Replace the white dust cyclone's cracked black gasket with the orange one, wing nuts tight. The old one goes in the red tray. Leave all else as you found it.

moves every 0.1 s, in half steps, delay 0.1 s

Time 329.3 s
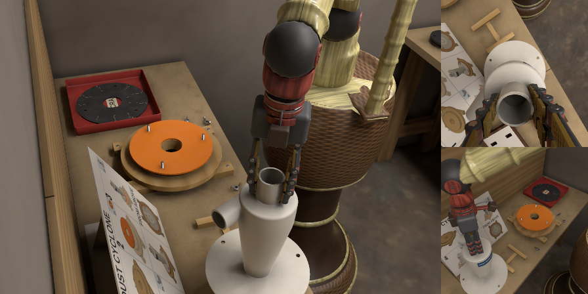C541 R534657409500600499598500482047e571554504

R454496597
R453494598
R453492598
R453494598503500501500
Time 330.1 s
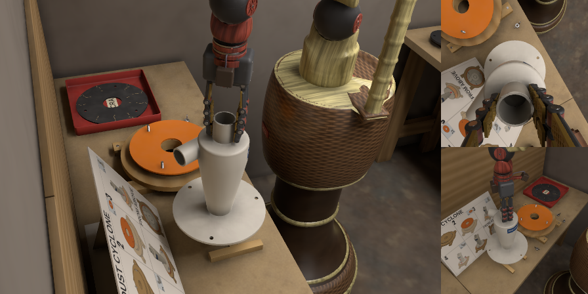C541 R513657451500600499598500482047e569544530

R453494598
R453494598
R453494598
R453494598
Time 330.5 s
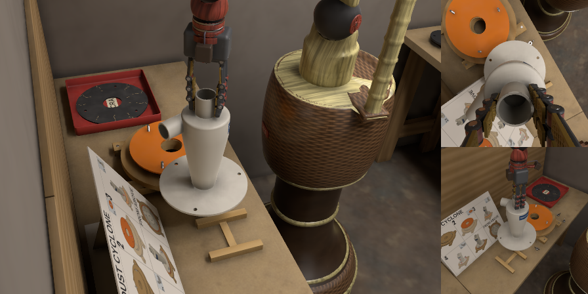C541 R503657472500600499598500482047e570541540

R453494598
R453494598
R453494598
R451494599
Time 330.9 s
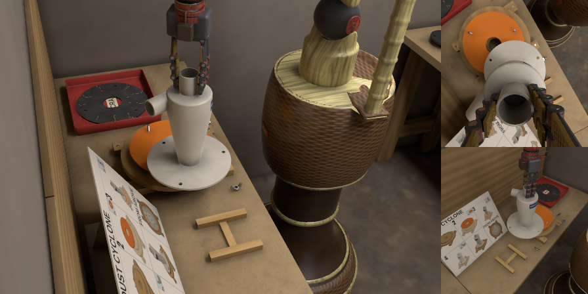C541 R493657493500600499598499482047e570540547

R452496597
R457498587
R467500572
R479510544
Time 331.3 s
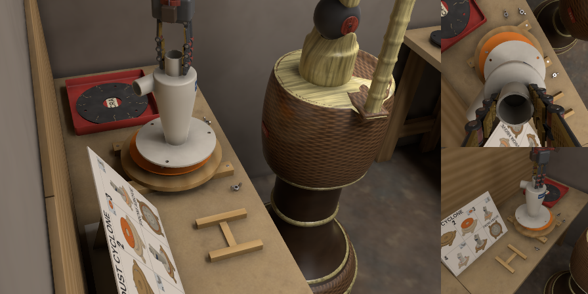C541 R482658513500600499598499482047e568540552

R491518521
R499512505
R501500502
hold
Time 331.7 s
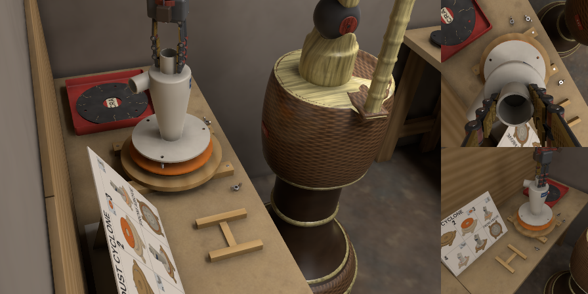C541 R479661519500600500598500482047e566541552

hold
hold
R501498502
R502502499
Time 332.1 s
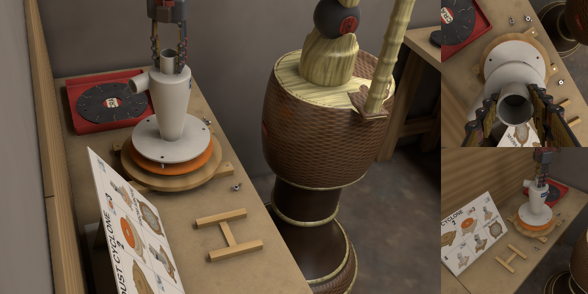C541 R479661519500600500598500482047e566541552

R502504499
R503506501
R504506502
R504504502
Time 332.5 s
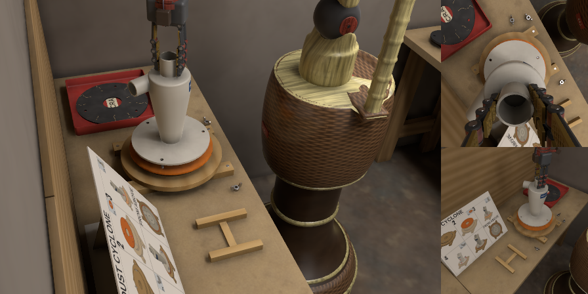C541 R479663519500600500598500482047e565541552

R502504503
R501504502
R501504502
R501504502
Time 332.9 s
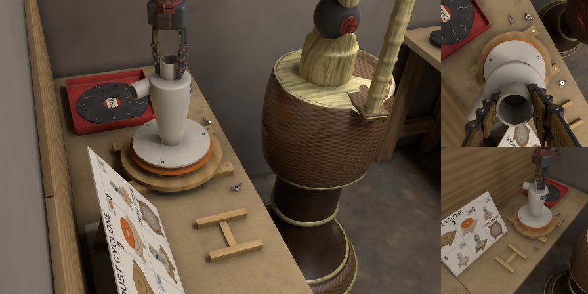C541 R480666519500600500598500482047e564542551

R502504503
R502504503
R502504503
R502504503
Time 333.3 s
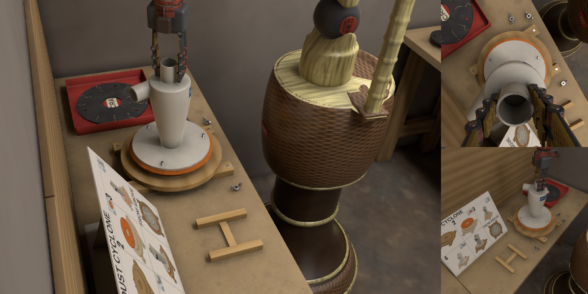C541 R479668519500600500598500482047e563542551

hold
hold
hold
R501500502500500500525
hold
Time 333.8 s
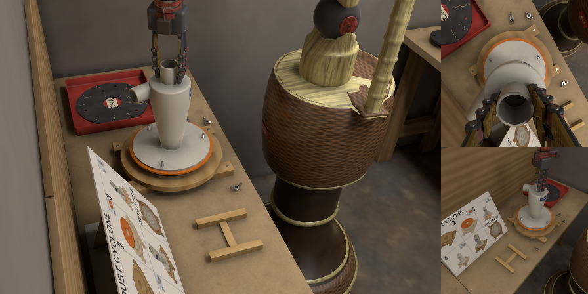C541 R479669519500600500598500482047e562543551

hold
hold
hold
hold
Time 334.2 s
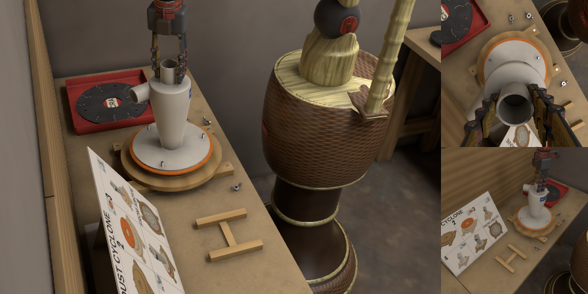C541 R479669519500600500598500482051e562543550

hold
hold
hold
hold
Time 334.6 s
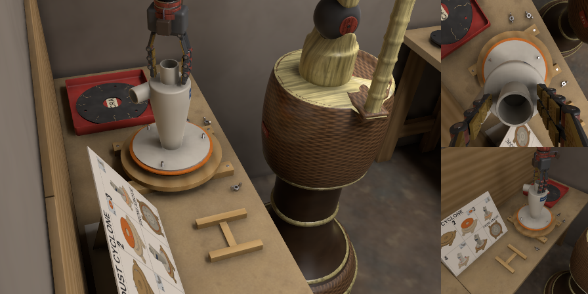C541 R479669519500600500598500482072e562543550

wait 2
R504476502
R504452502
R504430507
R504426519
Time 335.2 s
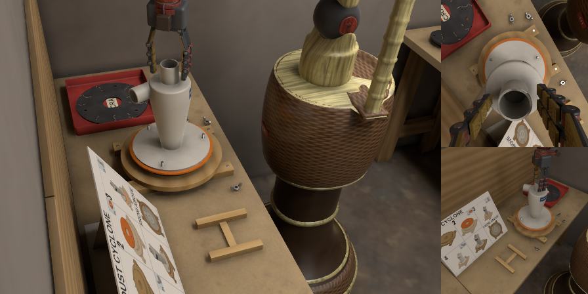C541 R480665519500600500598500482072e564542551

R509450552500498500500
R513480587500496500500
R517496606502494499500
R518498607502494499500
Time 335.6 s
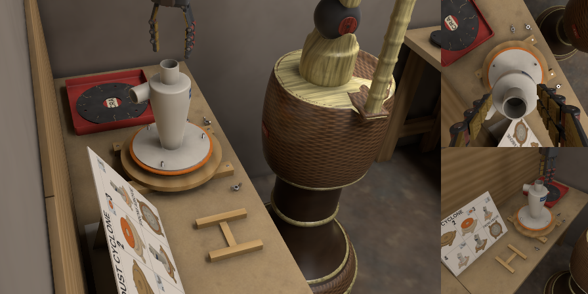C541 R481654529499600499599500484072e572539556

R518502605502494499500
R517510603502492499495
R517534594503492501500
R514558582503492501488
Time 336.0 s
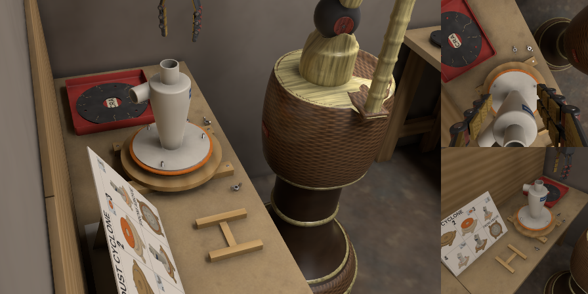C541 R485655551500600499599500489072e578538561

R509580557503492501500
R506594535502492499486
R505602520502494499500
R505604513503494501490
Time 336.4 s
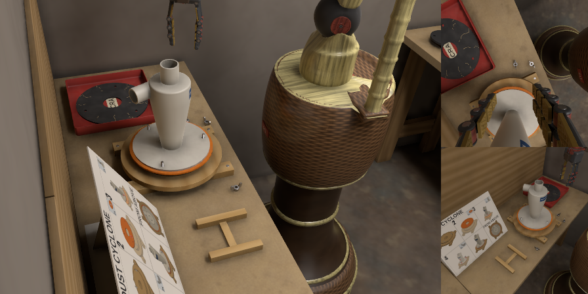C541 R487672564500600499600500495056e571540563

R506602510503494501500
R507602512501494502490
R504604511501494502500
R504604511501494502492
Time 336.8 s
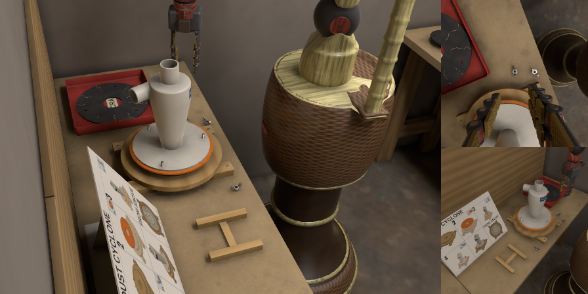C541 R487694567501600500600499499043e557547564

R505604509501494502500
R504602507499496503497
R503598505499496503500
R504592502501498502500
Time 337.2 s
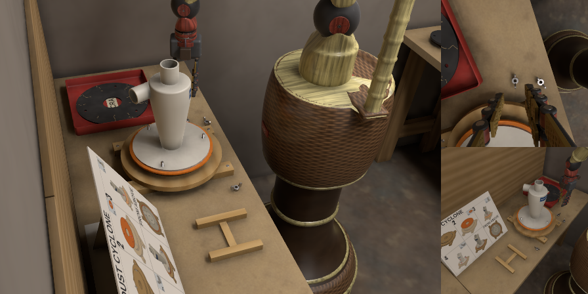C541 R487717569501600500600499503034e540557566

R504570500
R504548500
R502522499
hold
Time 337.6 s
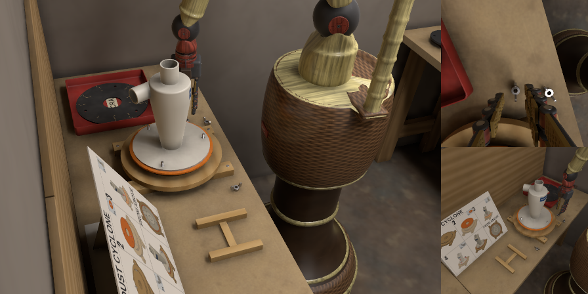C541 R487733569500600500600500504034e529567567

hold
hold
hold
hold
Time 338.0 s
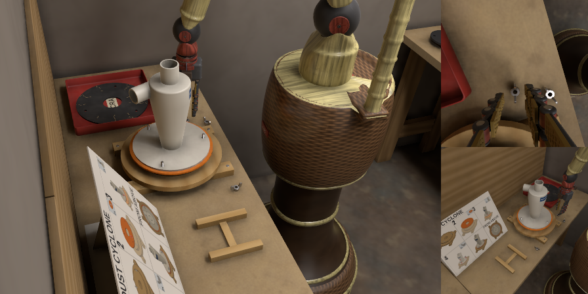C541 R488734569500600500600500504034e528568566

R502498499
R501498497
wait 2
R503498501
hold
R503504501500502500500
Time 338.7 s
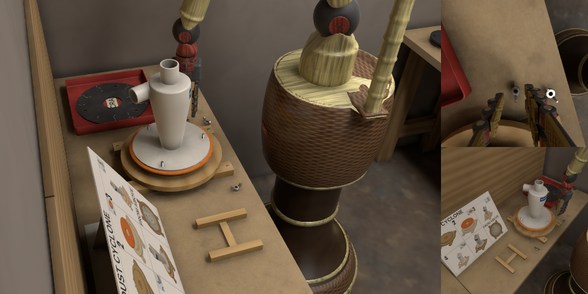C541 R488734569500600500600500504034e528568566

R502518499500504500500
R502528499500504500500
R503528501
R503524501
